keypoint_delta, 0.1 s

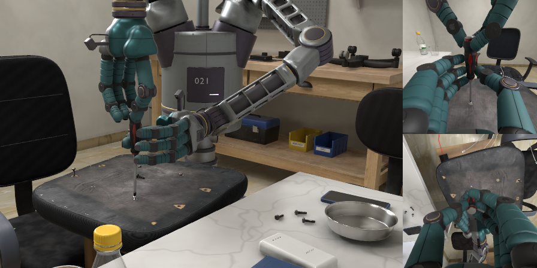R -175 251 1220, 0 100 0, -67 0 74, 19, tips 0 -18 231, 37 8 232, 0 29 234, -37 21 234. L -164 344 1237, -60 1 -80, -80 0 60, 18, tips 0 26 232, 37 -26 234, 0 -20 235, -37 -15 234. Camera 461, 0 25 97, 100 -1 0

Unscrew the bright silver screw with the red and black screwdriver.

R505503498497500520504500479t500509496i500499500m500493498r500493498 L501500501512501490488501508t500495498i500501499m500503499r500501500
